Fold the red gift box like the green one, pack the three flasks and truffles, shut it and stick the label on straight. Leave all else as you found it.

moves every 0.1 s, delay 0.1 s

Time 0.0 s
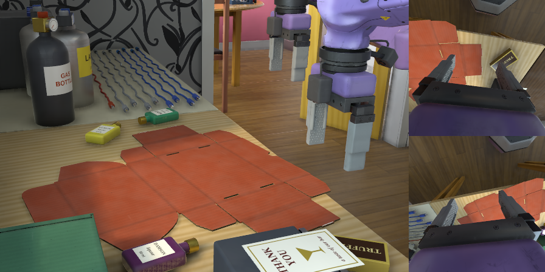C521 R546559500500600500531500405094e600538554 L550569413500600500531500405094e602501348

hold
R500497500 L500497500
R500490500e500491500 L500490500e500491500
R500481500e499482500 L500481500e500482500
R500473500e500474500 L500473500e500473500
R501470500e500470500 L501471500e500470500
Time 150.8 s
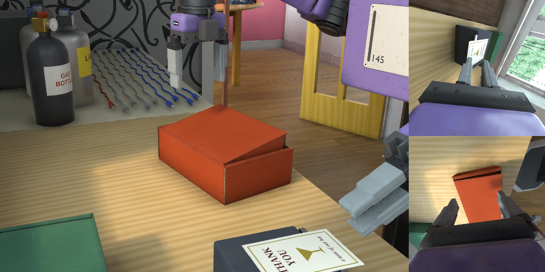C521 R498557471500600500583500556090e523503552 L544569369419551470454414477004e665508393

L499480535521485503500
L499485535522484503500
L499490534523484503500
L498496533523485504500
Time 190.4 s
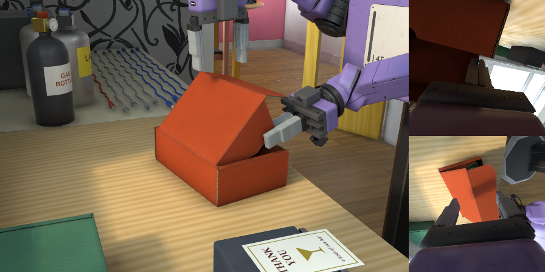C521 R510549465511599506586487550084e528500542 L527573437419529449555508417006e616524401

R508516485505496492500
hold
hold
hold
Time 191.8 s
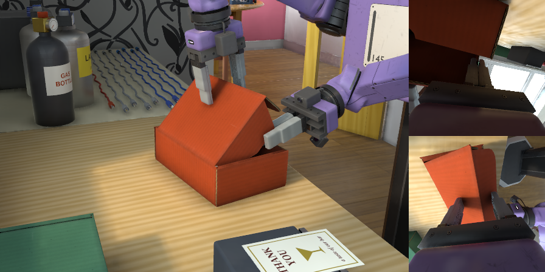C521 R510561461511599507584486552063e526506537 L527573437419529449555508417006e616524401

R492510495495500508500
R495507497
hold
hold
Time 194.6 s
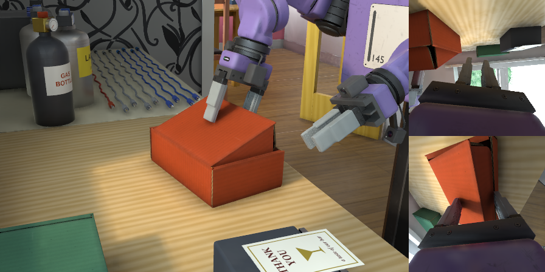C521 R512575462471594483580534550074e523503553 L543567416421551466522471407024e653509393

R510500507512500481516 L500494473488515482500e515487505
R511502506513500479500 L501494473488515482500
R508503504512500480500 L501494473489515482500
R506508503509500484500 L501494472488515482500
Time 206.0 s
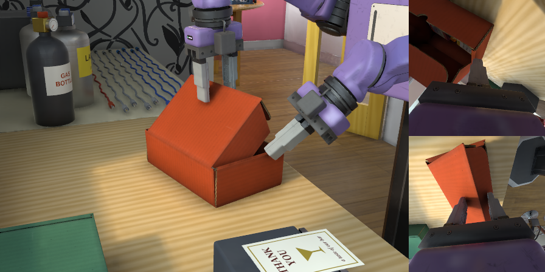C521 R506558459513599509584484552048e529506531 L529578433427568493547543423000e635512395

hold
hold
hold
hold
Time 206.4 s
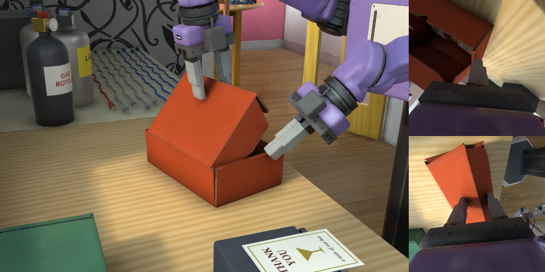C521 R505557458516598511584480551048e530507528 L529578433427568493547543423000e635512395

R499503499503497495532
R501504499506493491540
R504507498505493492532
R505510497501495497500
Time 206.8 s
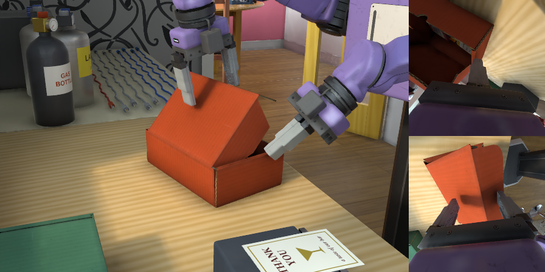C521 R505558458522596516580473554091e532510524 L529578433427568493547542423000e635512395

R502513497497498504500
R498513496493499509487e488494524
R495511494491499512500
R492508493491500513484
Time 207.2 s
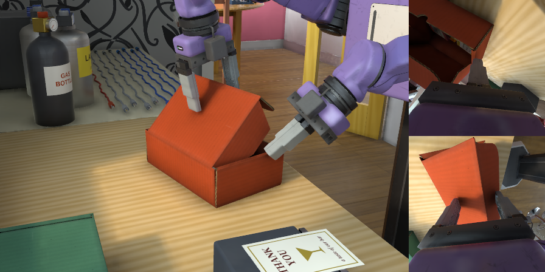C521 R506562458516598512580480557079e530509528 L529578433427568493547542423000e635512395

R491506492492500510500
R491504493494500507500
R493503494
hold
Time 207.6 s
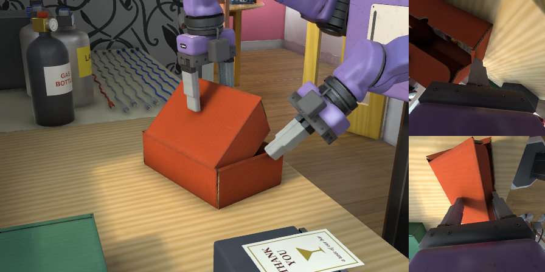C521 R504563456507600505581492558065e528508532 L529578433427568493548542423000e635512395

hold
R497502498500501501487
hold
hold
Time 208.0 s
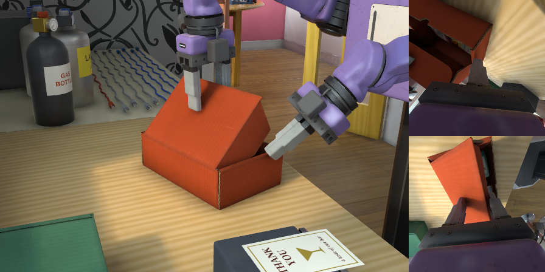C521 R503563456506600504581493558053e528507532 L529578433427568493548542423000e635512395

R498502499
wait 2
L500499499499492498500
L500490502498486497500
L506486510493485495500
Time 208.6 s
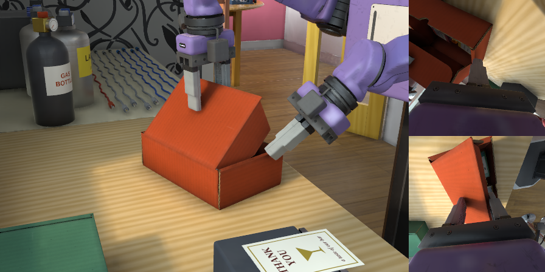C521 R503563456505600504581493558053e528507532 L530578433429569488552541426000e634511396

R499502499500500500500 L511485520487489493500e473472522
L515487528482494491500
L511491532480497490500
L498494534480498488500
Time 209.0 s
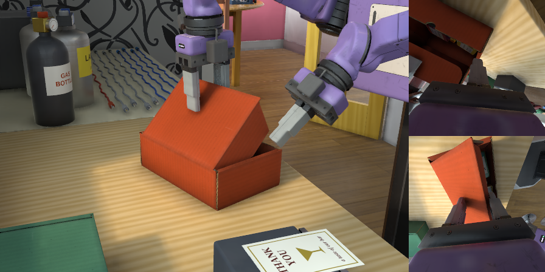C521 R503563455505600504581494558053e528507532 L533573441437571469562523425000e625502403

L484496535480499488500
L470500535484499489500e446491555
L463504532488500491500e451503549
L469505523493500494500
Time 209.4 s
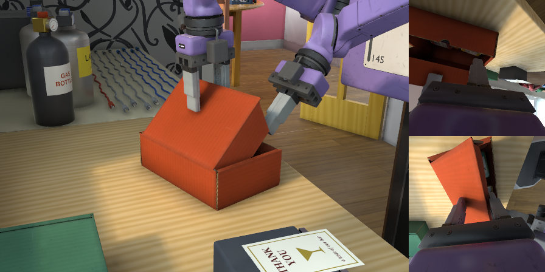C521 R503563455505600504581494558053e528507532 L526573450445572457565504424000e609497419

L481504513
hold
hold
hold
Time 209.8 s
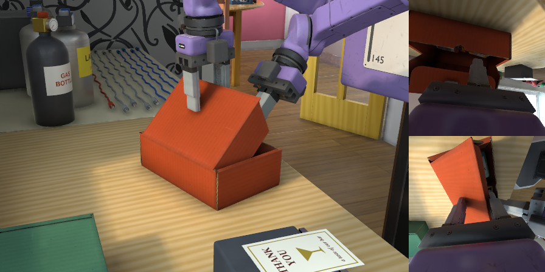C521 R503563455505600504581494558053e528507532 L522574454447572455565500424000e604499424

hold
R500501500500500500493 L492512494501501499500
R499501500 L484524488
L477535482502501498500
L475536481502501498500e488530494
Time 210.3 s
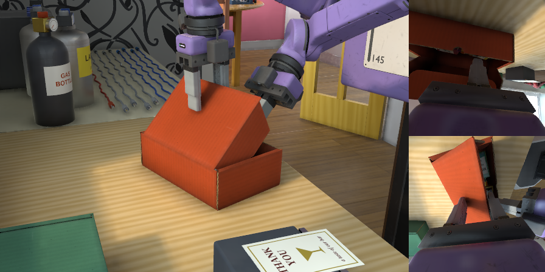C521 R503563455504600504581494558049e528507533 L518579451448573456564500423000e602502424

L480531483502501498500
L486523488
L492513493
hold
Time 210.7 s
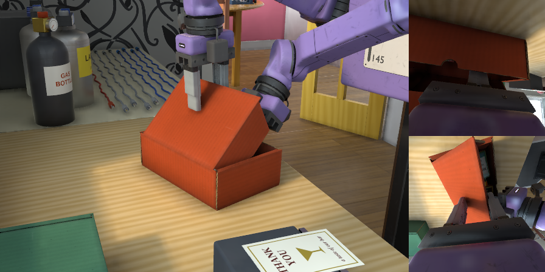C521 R503563455504600504581494558048e528507532 L513587447449575458564500423000e600509422

hold
L499501500
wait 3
L500503500
L499504500500501500500
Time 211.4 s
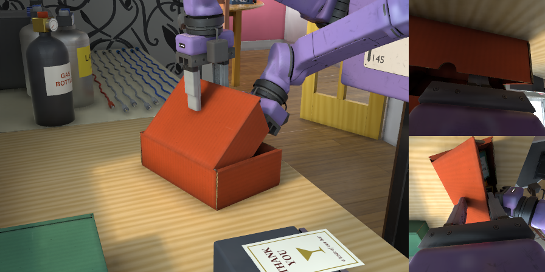C521 R503563455504600504581494558048e528507532 L512588446448575458563500423000e599510422

L499505500
hold
hold
hold
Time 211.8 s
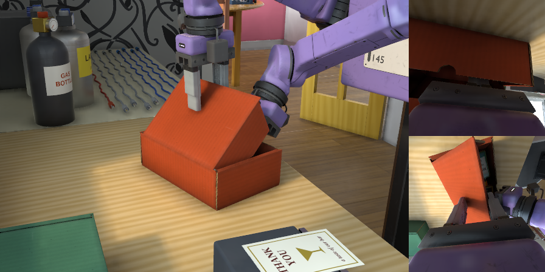C521 R503563455504600504581494558048e528507532 L512588447448575458563500422000e599510422

L498501499499500501500
L497501498498500502500
L496501496497500504500
L495501496496500505500
L495501496496500505500
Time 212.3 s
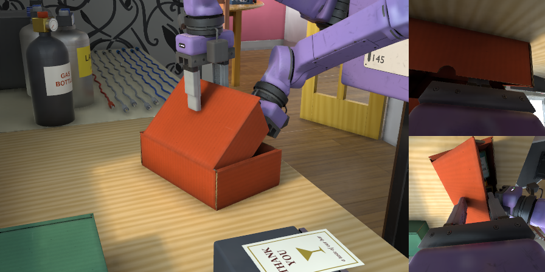C521 R503563455504600504581494558048e528507532 L512588446446572456563500422000e599510423

L495501496496500505500
hold
L497501498
hold
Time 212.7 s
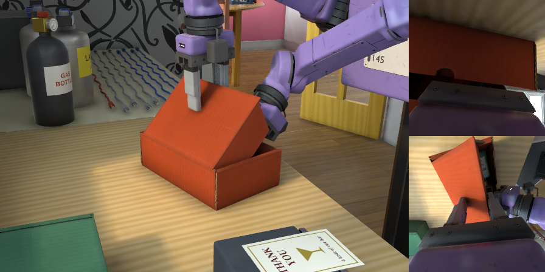C521 R503563455504600504581494558048e528507533 L511589445443568454563500422000e598510424

hold
hold
L503496501501500498500
L506493503503500496500
L510494504507500492500
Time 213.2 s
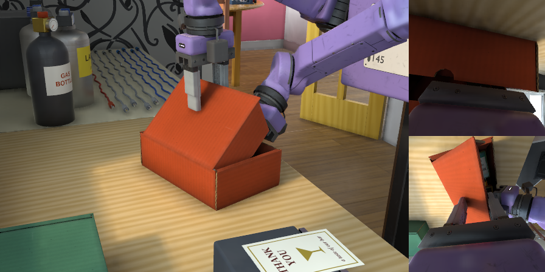C521 R503563455504600504581494558048e528507532 L511588445444569455563500422000e599509424

L511499505509500489500
L508505503509500489500e505504491
L504509502e501508494
hold
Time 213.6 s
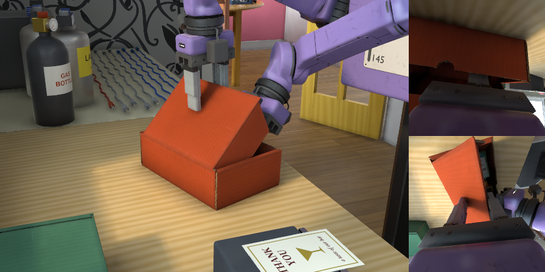C521 R503563455504600504581494558048e528507532 L514588446450577460563500422000e600509421

L500506500
L498503499500500500500
L497503498498500502500
L495502497497500503500
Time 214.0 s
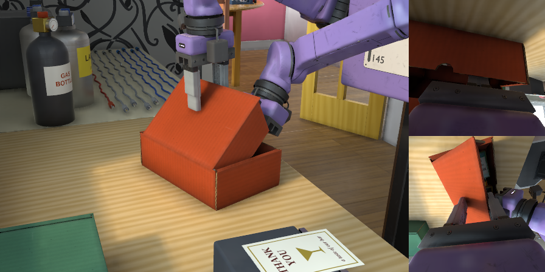C521 R503563455504600504581494558048e528507532 L514589446452578461563500422000e600510421

L494502496496500505500
L494502495496500505500
L494502495496500505500
L495502496497500504500
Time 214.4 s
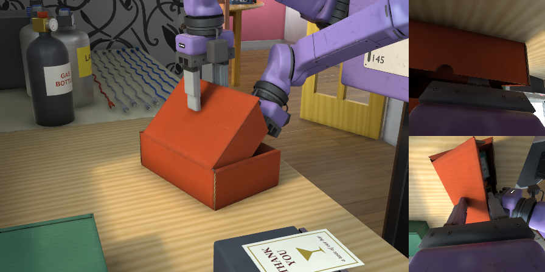C521 R503563455504600504581495558048e528507532 L513589446448575459563500422000e600510422

hold
hold
hold
hold
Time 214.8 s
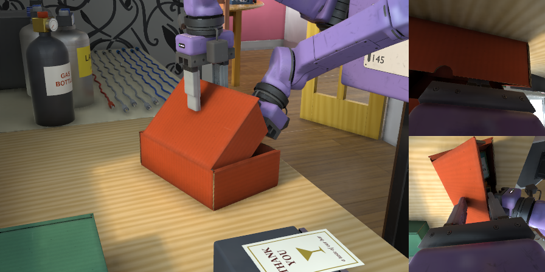C521 R503563456504600504581495558048e528507532 L512588445446573457563500422000e599510422

L498503498499501501500
L497502498498501502500
L497502497498501503500
L497502497497501504500
L498498498
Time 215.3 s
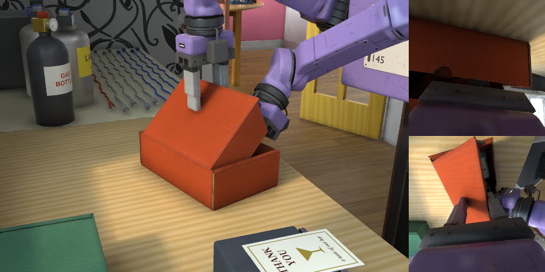C521 R503563456504600504581495558048e528507532 L511588445445571456562500422000e599510422

L500493502
L502483515
L501475531500501500500e497488513
L490477544501500499500e487494526
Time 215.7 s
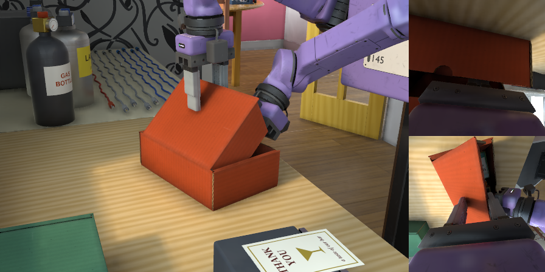C521 R503563455504600504581494558048e528507532 L511586446443569456562500421000e599507424

L477487550501500498500e478506536
L466502547503500496500e472519541
L463514540504500495500e473528539
L470518524504500495500
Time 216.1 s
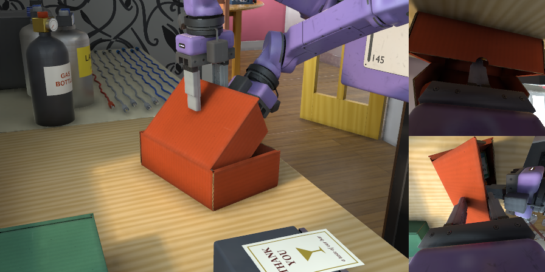C521 R503563455504600504581494558048e528507532 L503583462445572457562500421000e592511435

L479517511
L489514502502501498500
L494511499502501498500
hold
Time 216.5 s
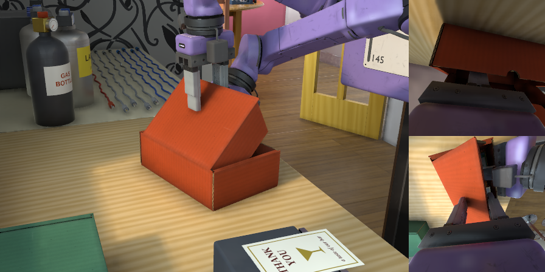C521 R503563455504600504581494558048e528507532 L498587465448575459562500421000e589516439

L499504499
hold
hold
L499502498499500502500
L498502497498500503500
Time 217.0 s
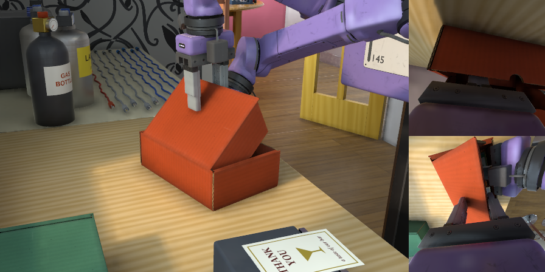C521 R503563455504600504581494558048e528507532 L498588464448576460561500421000e589517439

L497502495496500505500
L497502495496500505500
L497502495496500505500
L497502496496501505500
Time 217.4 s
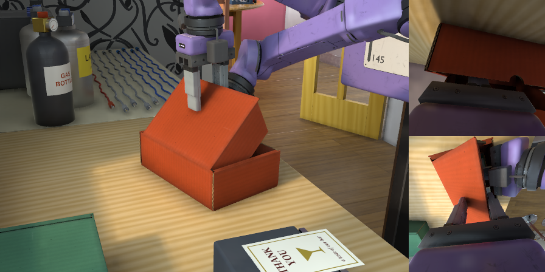C521 R503563455504600504581494558048e528507532 L497588463444571457561500421000e589516440

hold
hold
L499503499
hold
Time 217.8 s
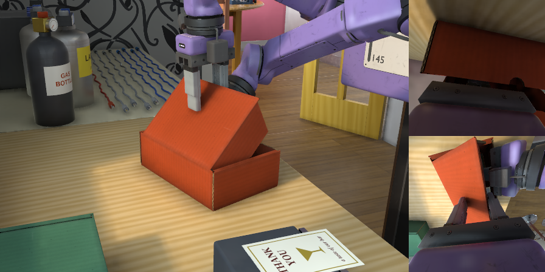C521 R503563455504600504581494558048e528507532 L497588463441568456561500421000e589516440

hold
L501498501
L505492505e502495498
L516478512501499499500e506484496
L529465518502499498500e511472493
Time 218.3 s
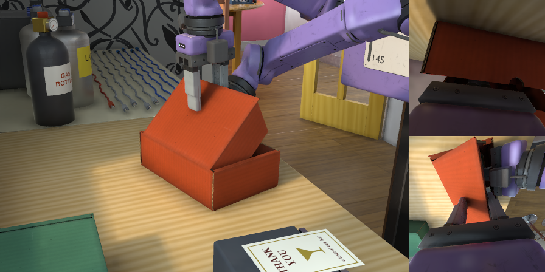C521 R503563455504600504581494558048e528507532 L497587463442568456561500420000e589514440

L544459520503499497500e518462488
L555461514503500496500e524458482
R501503501499500501500 L560470496503500496500e531461471
R503506502497500504500 L561479476502500496500e537467461
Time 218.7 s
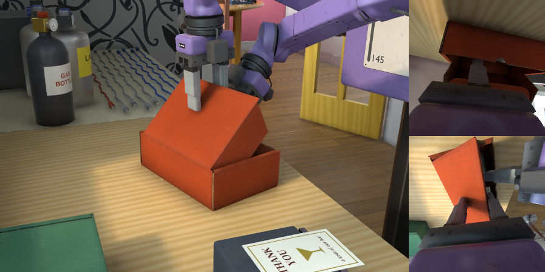C521 R503563455504600504581495558048e528507533 L512574468444571458561501421000e596503435

R505511504493500509500 L559485460502500496500e543475452
R507516505490500513500 L557489452502499496500e548481449
R507519506487500515500 L552490445503499495500e553488447
R507521506486500517500 L547490441503499495500e558494447
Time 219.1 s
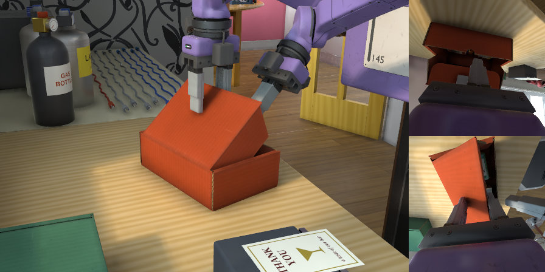C521 R504566456493600497581507558048e526504541 L528570458446573459561501420000e609496420

R506522506486500517500 L543490438503500494500e562501448
R507521506487499515500 L539491439503501494524e563507452
R508517507495498506500 L528492446500507492500
R511511509504496495518 L516494455496513491500
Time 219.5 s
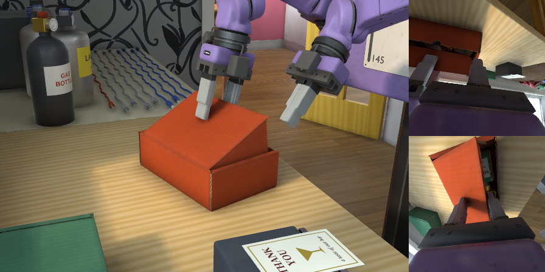C521 R506572458475595482577531555048e524502551 L541567440450578462560500420012e628497405

R513506511512497485500 L506496462493519489500
R514503512515498481527 L501498465491521489500
R512502510514499481500 L500498467491522489500
R509501506511499485500 L501497468491522489500e520515486
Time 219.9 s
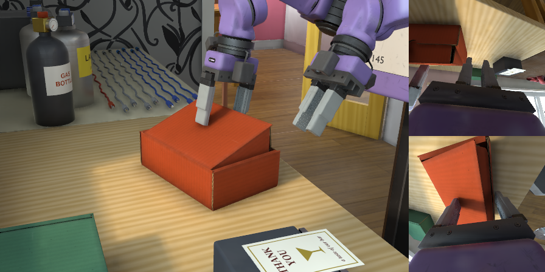C521 R510574461487599491579515560090e524503548 L543566428451581466544489411024e637501399

R506504504508500489500e499510488 L501496468491522489500
R504508502505500493500 L500496468491522489500
R503512502 L499497467491523489500
R502513501 L499497469491522490500
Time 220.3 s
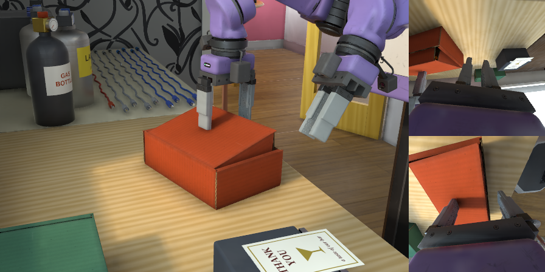C521 R512575462499600500579501561090e524506545 L543565418454583470520477405024e642505395

R501510501 L500498477493516493500
hold
hold
hold
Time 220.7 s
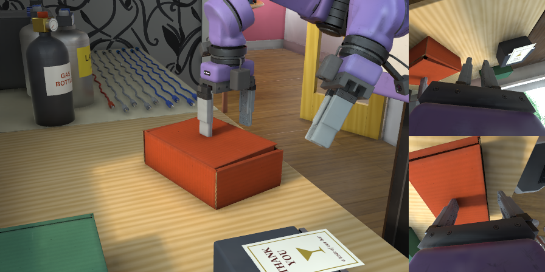C521 R512578463500600500579500561090e523507544 L543564411455585472502469405024e645507394

hold
hold
R500507500 L500499490497507496500
R500512500 L500498481495514493500
R500512500 L500497472492519491500
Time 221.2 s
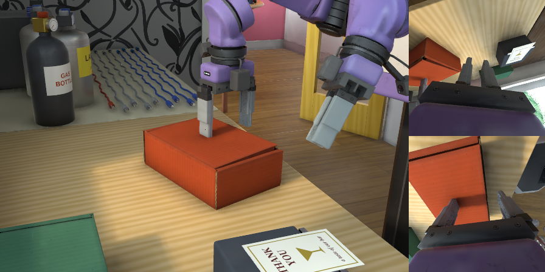C521 R512578463500600500579500561090e523507544 L544564410456585472498468405024e645507394

R500506500 L499498468491521492500
R499492499 L499499468488521495500
R496477499501501499500 L499501468486521499500e516515493
R484466501 L499501469484520503500e520518492
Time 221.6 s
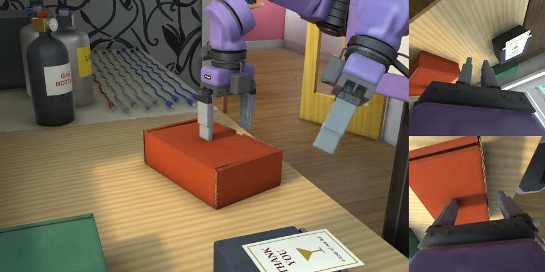C521 R512579463499600500579501561090e524507544 L543563401456586473475460412024e648510393

R472459504 L501501470483519506500
R463461507 L501501471482519507500
R457463508 L500502471482519507500
R455464509e501500497 L499502471483519507500
